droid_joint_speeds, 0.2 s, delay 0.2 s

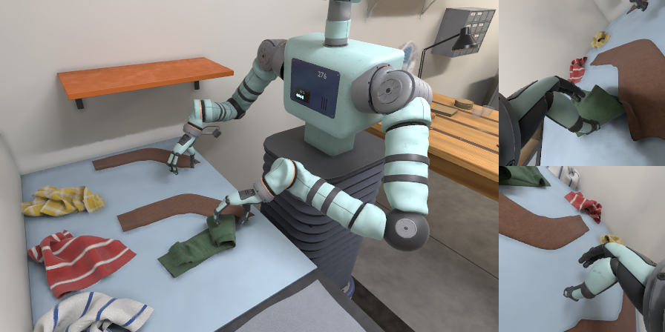R joints 9 37 -17 126 51 -94 55, 414 -230 857, 1 0 -100, 98 18 1, 53, tips 12 6 104, 18 72 105, 4 72 105. L joints 30 41 -57 125 19 -78 82, 412 71 853, 27 -10 -96, -89 34 -29, 52, tips 13 -7 105, 18 -72 106, 3 -72 105. Torso joints 270. Base. Camera 727 594 1414, -49 -69 -53, -83 56 3

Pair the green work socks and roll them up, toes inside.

[0.00, 0.00, 0.00, 0.01, 0.00, -0.01, 0.00, 0.34, 0.000, 0.000, 0.000, 0.000, 0.000, 0.000, 0.000, 0.000, 0.000, -0.06, -0.03, -0.05, -0.13, -0.18, 0.16, 0.00, 0.35, 0.000, 0.000, 0.000, 0.000, 0.000, 0.000, 0.000, 0.000, 0.000, 0.000, 0.000, 0.000, 0.00]
